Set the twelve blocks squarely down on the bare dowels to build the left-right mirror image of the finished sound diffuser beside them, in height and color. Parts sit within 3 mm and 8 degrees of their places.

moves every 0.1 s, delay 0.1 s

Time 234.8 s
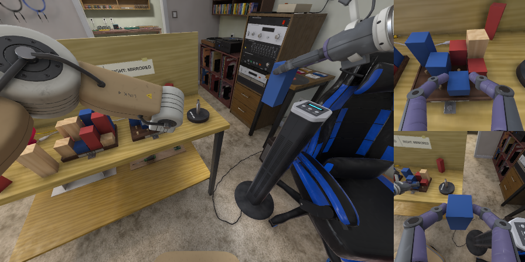C542 R558529342462558572588500547037t500473646i500527647e624500255 L457589370464555575590500543034t500525646i500474646e446518296 E500541

Lt500495500i500504500
Lt500495500i500504500
Lt500495500i500504500
Lt500495500i500504500
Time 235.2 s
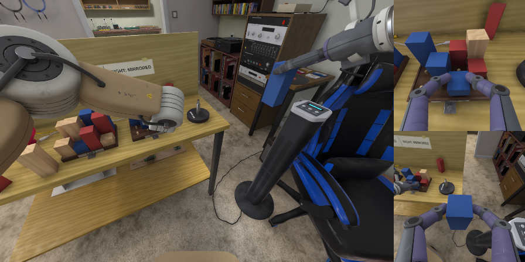C542 R558529342462558572588500547037t500473646i500527647e624500255 L457589370464555575590500543023t500518646i500478646e446518296 E500541

Lt500495500i500504500
Lt500495500i500504500
Lt500495500i500499500
Lt500495500
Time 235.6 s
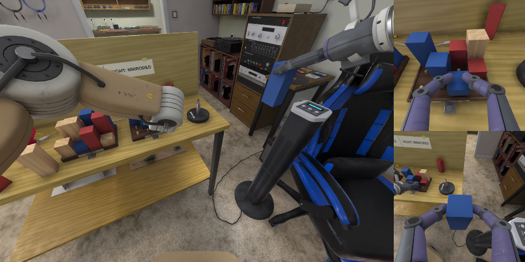C542 R558529342462558572588500547037t500473646i500527647e624500255 L457589370464555575590500543014t500513646i500482646e446518296 E500541

Lt500495500
Lt500495500
Lt500498499i500504499
Lt500491495i500517494
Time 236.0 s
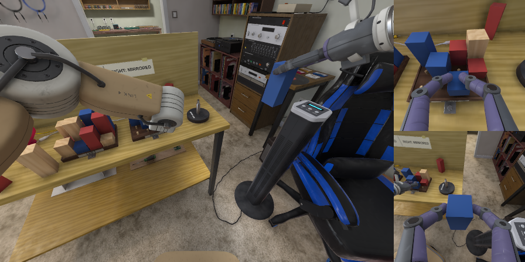C542 R558529342462558572588500547037t500473646i500527647e624500255 L457589370464555575590500543009t500506646i500480646e446518296 E500541

Lt500499500i500504500
Li500501502
Li500499502
Li500502501
L499499498i500504500
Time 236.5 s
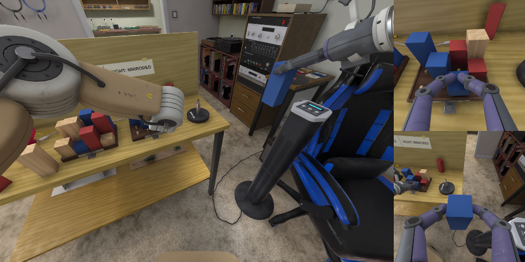C542 R558529342462558572588500547037t500473646i500527647e624500255 L457589370464555575590500543002t500504645i500486646e446518296 E500541

L498503498501499500500i500504500
L498507497i500505500
L499510497i500505500
L499515497i500505500
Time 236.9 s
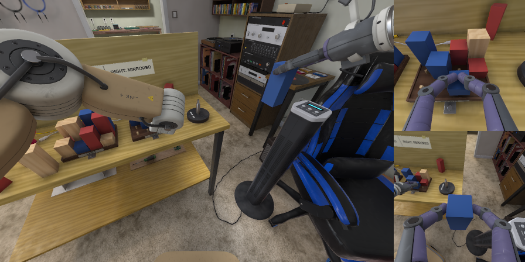C542 R558529342462558572588500547037t500473646i500527647e624500256 L456590370463554576590500543000t500505646i500490647e446519297 E500541

L500519497t500495498i500508497
L501520496t500484492i500521488
L502518495497501499500t500475485i500533478
Lt500473483i500535475
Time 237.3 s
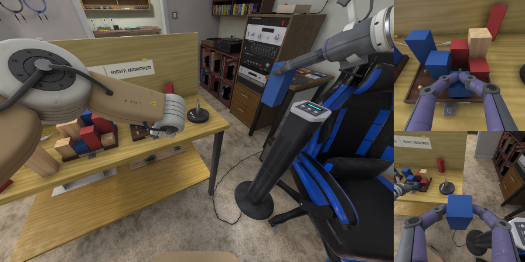C541 R558529342462558572588500547037t500473646i500527647e624500257 L456592371463551577590499544000t500506646i500493646e447521298 E500541

Lt500474484i500534477
Li500534477
hold
L499514495
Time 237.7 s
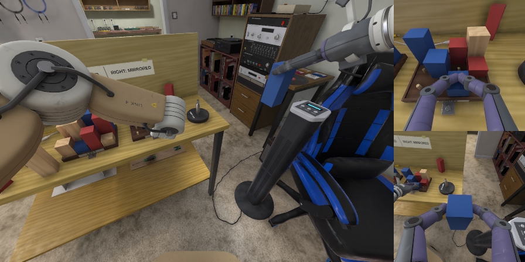C541 R558529343462558572588500547037t500473646i500527647e623500257 L456592371464551578590499543000t500504644i500494645e447522298 E500541

L499514494
hold
L499513495
hold
hold
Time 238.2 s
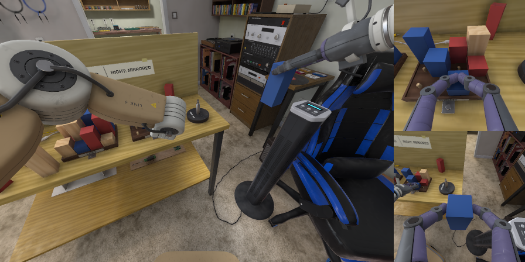C541 R558529343462558572588500547037t500473646i500527647e623500257 L456592370464551578590499543000t500504645i500494645e447521298 E500541

L499507496t500480488i500529481
L499502497t500501498i500506495
L499499498t500521501i500478501
L500497498t500528502i500468502
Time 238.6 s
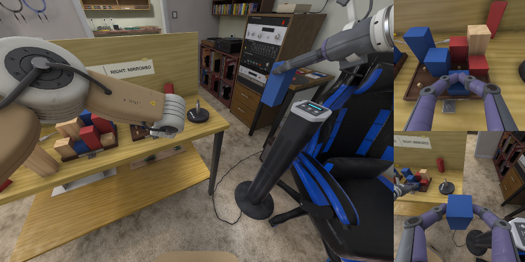C542 R558529342462558572588500547037t500473646i500527647e623500256 L456592370464553576590499543000t500506644i500494644e447521297 E500541

L500495498t500529502
L499495498t500525500
L493493496500501500500t500510500
L485490492500502500500t500503500
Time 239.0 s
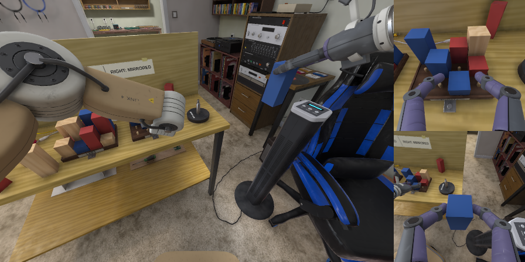C542 R558529342462558572588500547037t500473646i500527647e624500255 L456591369464554576590500543059t500540646i500464647e446519297 E500541

L476485488499504499500t500498500e473478496
L470482484499505499500t500498500e464474493
L464478480499506500500
L462476479499506500500
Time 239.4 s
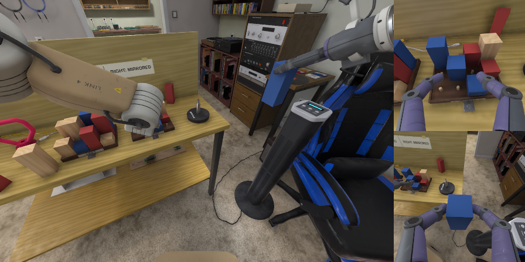C542 R558528342462558572588500547037t500473646i500527647e624500255 L448585365468555578593500538060t500540646i500463647e435510295 E500541

L460476479499506500500
L460476480499506500500
L460476479499506500500
L462477480499506500500e436500467
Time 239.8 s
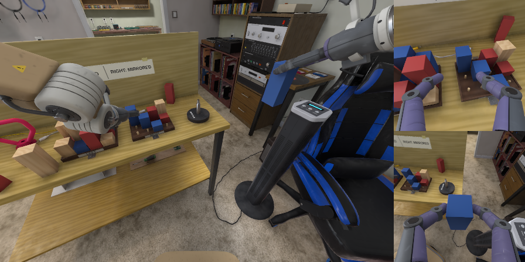C542 R558528342462558572588500547037t500473646i500527647e624500255 L431575356476556580596500529060t500539646i500463647e411500286 E500541

L464480481499506500500e439510466
L468484483499505500500e448513466
L476491487499503499500e462517475
L484497491500502500500e473519485
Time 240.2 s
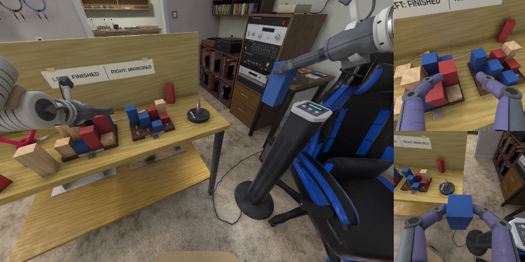C542 R558529342462558572588500547037t500473646i500527647e625500256 L415566348485557581598500519060t500539646i500463647e385502271 E500541

L492500496
L498499499500500500500
hold
hold
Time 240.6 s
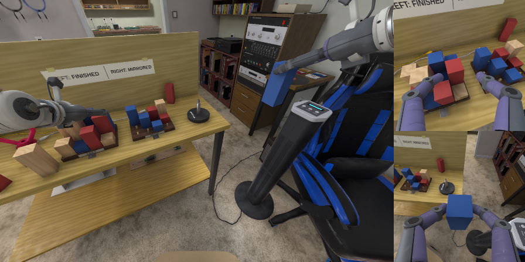C542 R558529342462558572588500547037t500473646i500527647e624500256 L412567346486557581598500517060t500539646i500463647e378507266 E500541

hold
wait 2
L501499499
hold
hold
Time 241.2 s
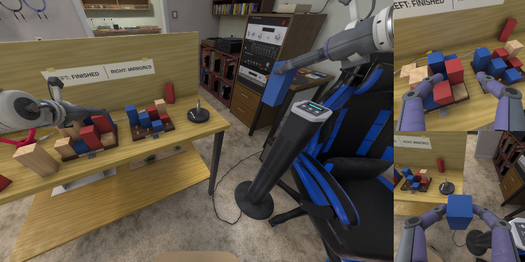C542 R558529342462558572588500547037t500473646i500527647e624500256 L412566346486557581598500518060t500539646i500463647e378507267 E500541

hold
B500500502
B501502510
B503505521
B504507531
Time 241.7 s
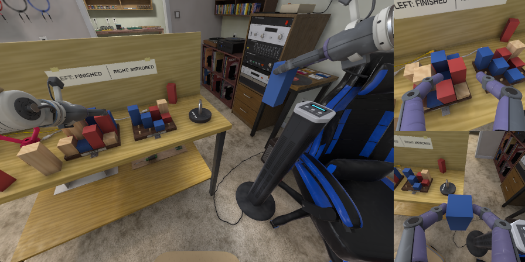C542 R558529342462558572588500547037t500473646i500527647e624500256 L412566346486557581598500518060t500539646i500463647e378507267 E500541

B504509540
B505512549
B506514558
B507515565
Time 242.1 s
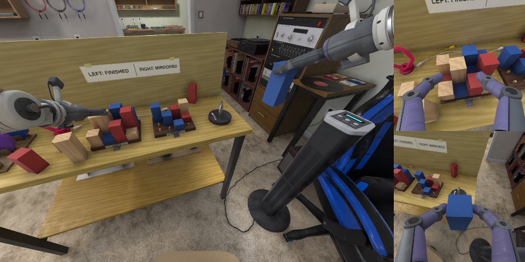C542 R558529342462558572588500547037t500473646i500527647e624500256 L412566346486557581598500518060t500539646i500463647e378507267 E500541

B507516570
B507517574
B508519579
B508519580
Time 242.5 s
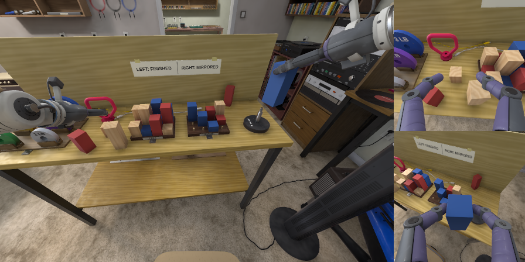C542 R558529342462558572588500547037t500473646i500527647e626500251 L412566346486557581598500518060t500539646i500463647e380507270 E500541

B508519579
B508518577
B507517572
B506516567
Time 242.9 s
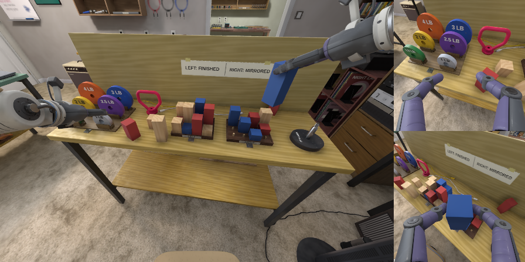C542 R558529342462559572588500547037t500473646i500527647e626500252 L412567346486557581598499517060t500539646i500463647e380507269 E500541

B506515562
B506512555
B505510545
B504508536
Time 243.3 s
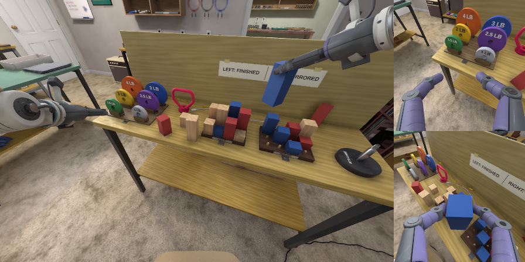C542 R558528342462559572588499547037t500473646i500527647e626500253 L412567346486557581598499517060t500539646i500463647e380507268 E500541

B503506526
B502504516
hold
hold
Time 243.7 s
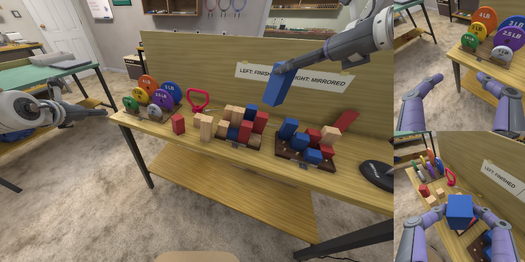C542 R558528342462559572588499547037t500473646i500527647e625500255 L412567346486557581598499517060t500539646i500463647e379507267 E500541

hold
hold
hold
R505501502500503500500
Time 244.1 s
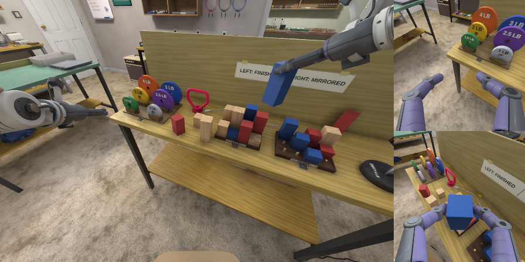C542 R558529342462558572588500547037t500473646i500527647e624500256 L412566346486557581598500518060t500539646i500463647e378507267 E500541

R511504506500506500500
R517507511500509500500
R522509514500512500500
R525511515500515500500
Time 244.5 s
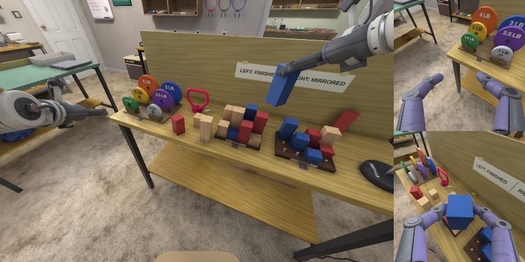C542 R563531345468559574592500540037t500473646i500527647e624500256 L412566346486557581598500518060t500539646i500463647e378507267 E500541

R527513514501517500500
R528513512501517500500
R528513510500517500500
R527512508500517500500
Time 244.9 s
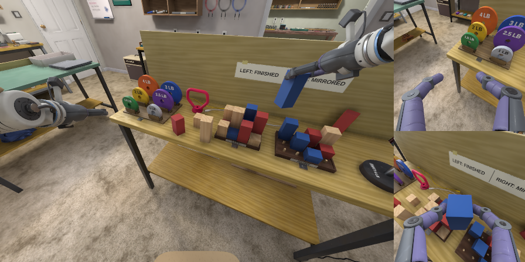C542 R577537353489558580599500514037t500473646i500527647e624501259 L412566346486557581598500518060t500539646i500463647e378507267 E500541

R526512506500517499500e493496507
R526513503500516499500e492496507
R526513500501517500500e493497507
R525512496501517500500
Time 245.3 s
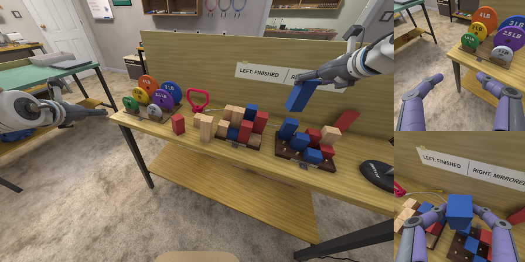C542 R589544355509558581599500489037t500473646i500527647e621500261 L412566346486557581598500518060t500539646i500463647e378507267 E500541

R523512493500516500500
R521513492500515500500
R519513491500513499500
R514513493500510499500
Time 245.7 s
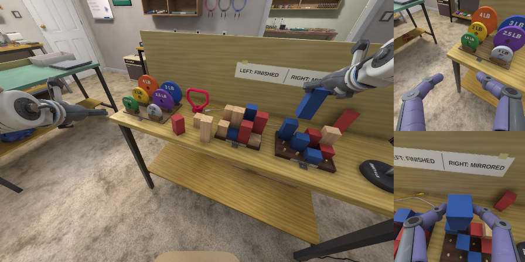C542 R600550353527558577594500466037t500473646i500527647e619500264 L412566346486557581598500518060t500539646i500463647e378507267 E500541

R508512495500506500500
R503506497
hold
hold
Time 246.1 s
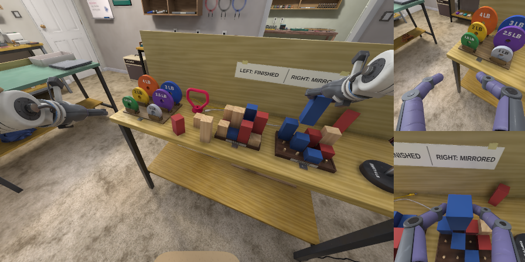C542 R603554351533558575591500459037t500473646i500527647e618500266 L412567346486557581598500518060t500539646i500463647e378507266 E500541

hold
R500503498499501500500t500516495i500478493
R500508498t500524491i500467487
R501511499i500466486
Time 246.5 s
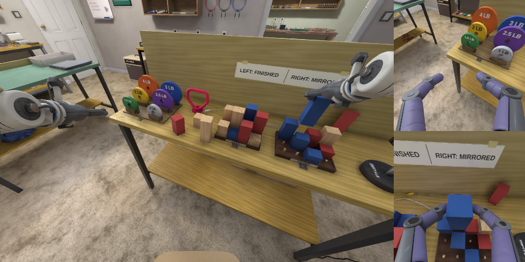C542 R603556351534559574591500459037t500474646i500527647e618500266 L412566346486557581598500518060t500539646i500463647e378507267 E500541

R501512499
R501513499
R501512499i500467487
R500510499
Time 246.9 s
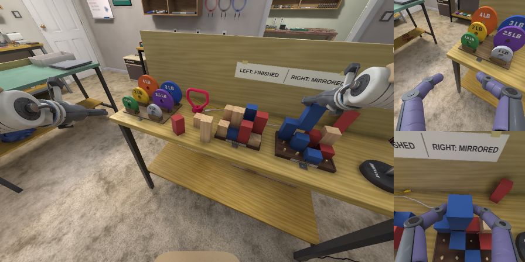C542 R603562351534559574591500459036t500474645i500527646e619503268 L412566346486557581598500518060t500539646i500463647e378507266 E500541

R500507498
R500503498t500522492i500468487
hold
hold
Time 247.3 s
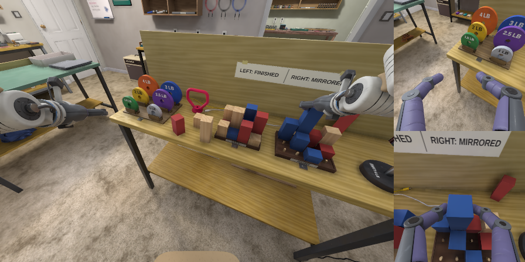C542 R604565351534559574591500459036t500474645i500527646e619505269 L412566346486557581598500518060t500539646i500463647e378507266 E500541

hold
R500506499
R499515499
R499519499500501500500e495506510
R499519499e495506510
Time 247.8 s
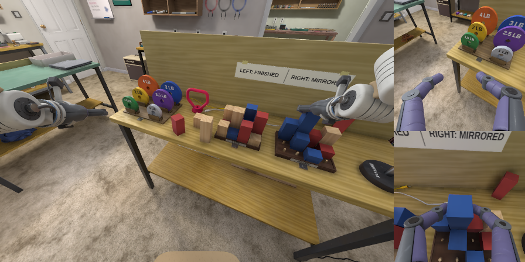C542 R603570351534559574591500458036t500474645i500527646e619506271 L412566346486557581598500518060t500539646i500463647e378507267 E500541

R500515499e498506507
R501511498
R501507498
R501507498
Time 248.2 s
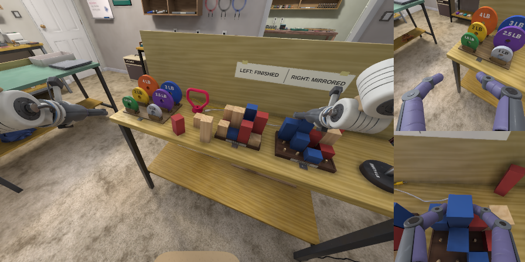C542 R604576351534558573591500458036t500474645i500527646e618508273 L412566346486557581598500518060t500539646i500463647e378507266 E500541

R501507498
R501507498499500500500
Ri500467487
hold
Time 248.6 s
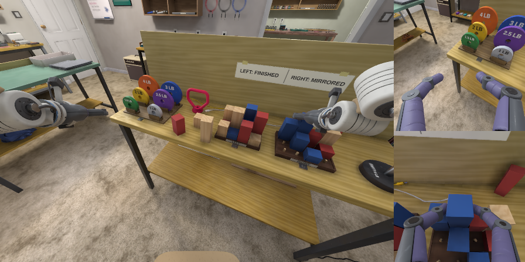C541 R604576352535557574591500458036t500474645i500527646e618509275 L412567347486557581598499518060t500539646i500463647e379507267 E500541

Rt500517495i500474491
R502504499t500506499i500491498
R501501499t500499500i500501500
R500499499t500497500i500503500
R500497499t500496500i500503500
R500490498i500502500
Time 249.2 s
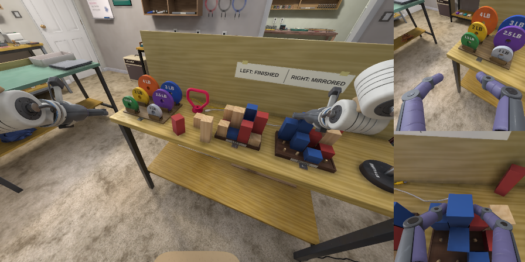C542 R603576352535558574591499458040t500472646i500529646e618509274 L412567347486557581598500518060t500539646i500463647e378507267 E500541

R500485497
R499483498500499501500t500498500
R499484499i500501500
R500491498
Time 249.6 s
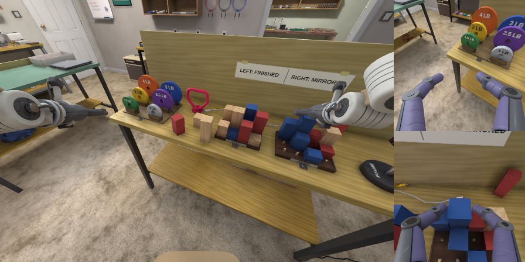C542 R603571351534558574591500458045t500469646i500531646e619507272 L412566346486557581598500518060t500539646i500463647e378507266 E500541

hold
hold
Rt500504500i500495500
hold
Rt500504500
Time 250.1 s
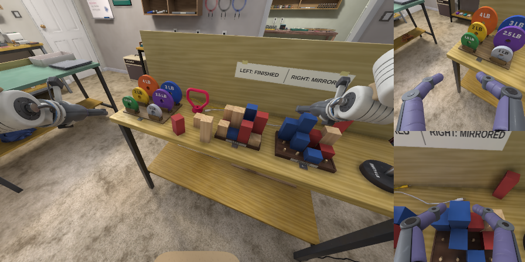C542 R603569351533559574591500459047t500468646i500531646e619506271 L412566346486557581598500518060t500539646i500463647e378507266 E500541

Rt500504500i500495500
Rt500504500i500495500
Rt500504500i500495500
Rt500504500i500495500
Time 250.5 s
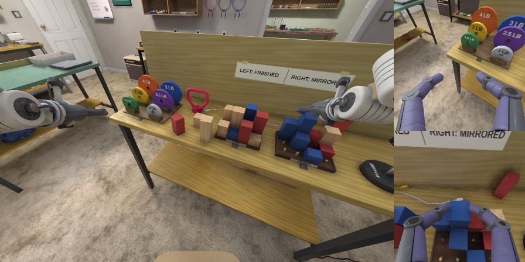C542 R603569351533559574591500459033t500475646i500525646e619506271 L412566346486557581598500518060t500539646i500463647e378507266 E500541

R500498499t500504500i500495500
Rt500504500i500495500
Rt500504500i500495500
R500499499t500504500i500495500
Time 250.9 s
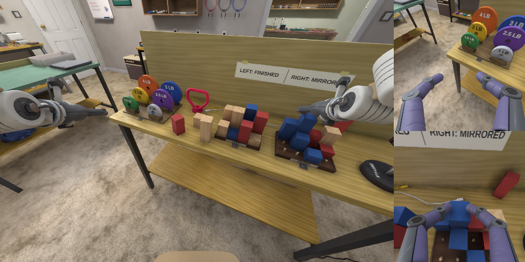C542 R603569351533559574591500459024t500479646i500520646e619506271 L412566346486557581598500518060t500539646i500463647e378507266 E500541

Rt500504500i500495500
Rt500504500i500495500
Rt500504500i500495500
Rt500504500i500495500
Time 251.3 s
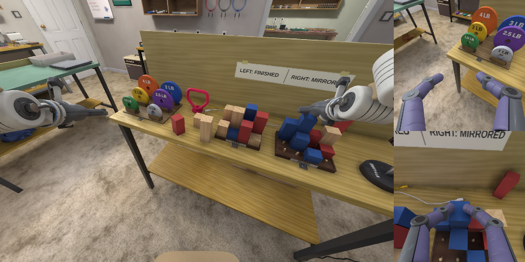C542 R603569351533559574591500459014t500484646i500514646e619506271 L412566346486557581598500518060t500539646i500463647e378507266 E500541

Rt500504500i500495500
Rt500504500i500495500
Rt500504500i500495500
R500499499t500504500
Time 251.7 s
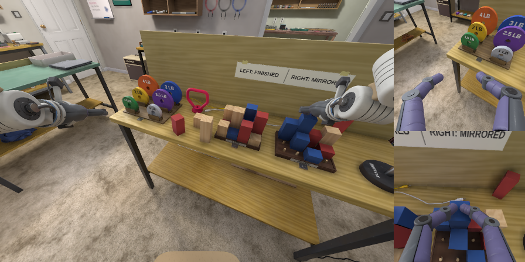C542 R603569351533559574591500459002t500489646i500508647e619506271 L412566346486557581598500518060t500539646i500463647e378507266 E500541

R501502499501500499500t500504500
R501505499t500501500i500498499
R502508498t500508496i500486493
R503512497t500517491i500473484
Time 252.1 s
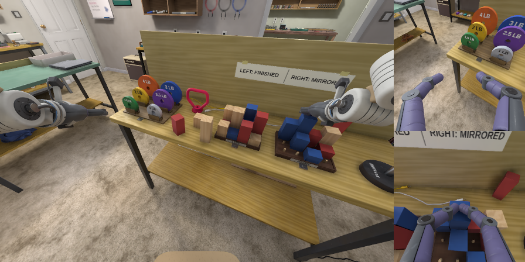C542 R603570351534557575591500459000t500492646i500506647e619506271 L412566346486557581598500518060t500539646i500463647e378507267 E500541

R503515497t500525484i500463473
R503517498i500464474
R504519498t500524486
R504519498
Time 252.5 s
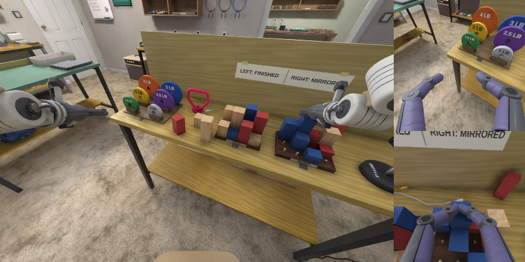C541 R604571352534556576591501459000t500494644i500504646e620508273 L412567347486557581598499518060t500539646i500463647e379507267 E500541

R503516497
hold
hold
R503509498t500522487i500465476
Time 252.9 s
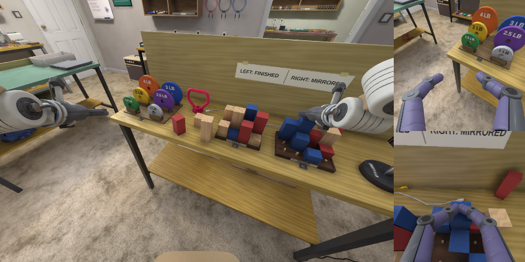C541 R604572352534555576591501459000t500494644i500504646e620509273 L413567347486557581598499518060t500539646i500463647e379507268 E500541

R502503498t500512493i500478486
R501500499t500490500i500506498
R501497499t500474502i500527501
R500495499i500529502
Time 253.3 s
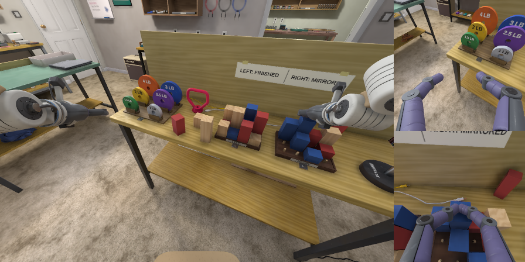C542 R603572352534557575591500459000t500492644i500504645e619508273 L413567347486557581598500518060t500539646i500463647e379507267 E500541

R500494499t500477502
R505492500500501500500t500491500
R513490502500504500500t500498500
R525492505500508500500e501499498
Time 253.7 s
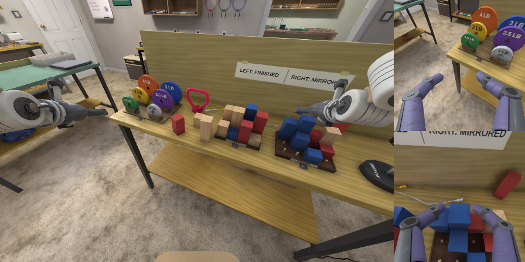C542 R604570352534558574591500458050t500465646i500531647e619507271 L412566346486557581598500518060t500539646i500463647e378507266 E500541

R535495508500510500500e502501499
R541498509501512500500
R545499510501514500500
R547500511501514499500
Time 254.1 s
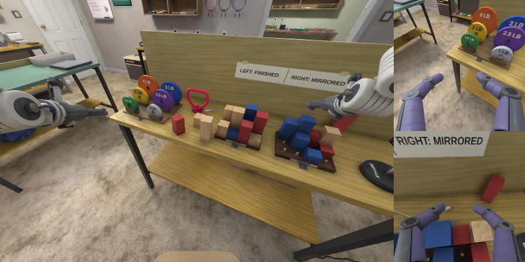C542 R618568355544558569584500446050t500466646i500533647e621508270 L412566346486557581598500518060t500539646i500463647e378507267 E500541

R547500511500514499500e500514510
R546500511501514499500e498515512
R546500511501514499500e496516513
R542501510501512499500e494515515
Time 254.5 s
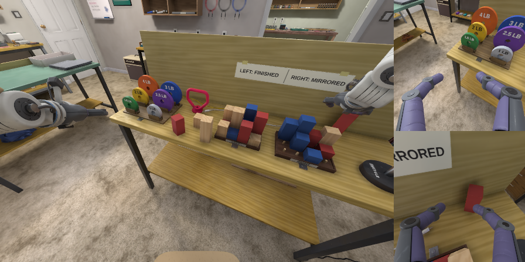C542 R637569360556558559572500431050t500466646i500533647e621513274 L412567346486557581598500518060t500539646i500463647e378507266 E500541

R536503508501511500500e494517515
R525505506501508500500
R515507503501505499500
R507504501
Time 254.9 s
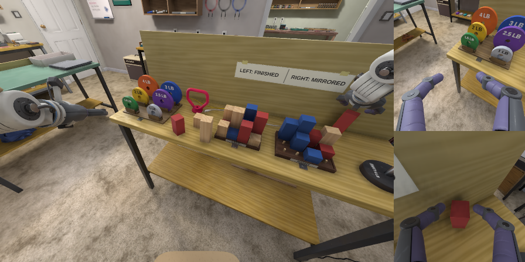C542 R655571364566558548559500419050t500466646i500533647e619519279 L412566346486557581598500518060t500539646i500463647e378507266 E500541

hold
R499498499500500500500
hold
hold
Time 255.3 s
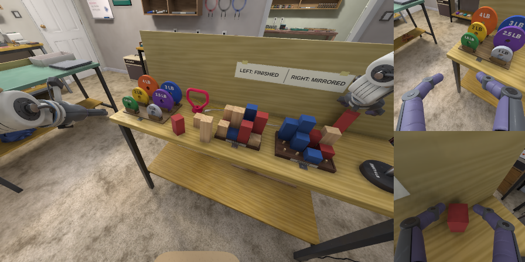C542 R658572365568557546556500417050t500466646i500533647e618520280 L412566346486557581598500518060t500539646i500463647e378507266 E500541

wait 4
R499499498
hold
hold
hold
R498507499500499500500
R497515499
